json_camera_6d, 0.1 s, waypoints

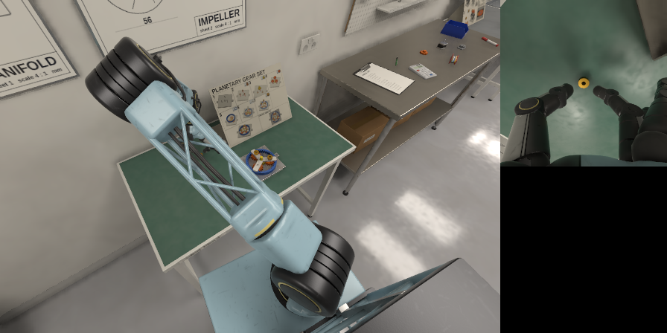R -246 -83 1087, 0 61 79, 100 2 -1, 35, tips 0 -31 176, 30 125 157, 0 28 178, -30 122 159. Camera 868, 0 -61 -79
{"arm": {"position": [-0.246, -0.083, 1.087], "rotation": [0.018, -0.791, 0.611, 1.000, 0.017, -0.007], "gripper": 0.035, "thumb": [0.000, -0.031, 0.176], "index": [0.030, 0.125, 0.157], "middle": [0.000, 0.028, 0.178], "ring": [-0.030, 0.122, 0.159]}}

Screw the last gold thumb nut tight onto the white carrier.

{"arm": {"position": [-0.245, -0.078, 1.092], "rotation": [-0.016, -0.792, 0.610, 1.000, -0.010, 0.014], "gripper": 0.036, "thumb": [0.000, -0.031, 0.176], "index": [0.030, 0.125, 0.156], "middle": [0.000, 0.028, 0.178], "ring": [-0.030, 0.124, 0.157]}}
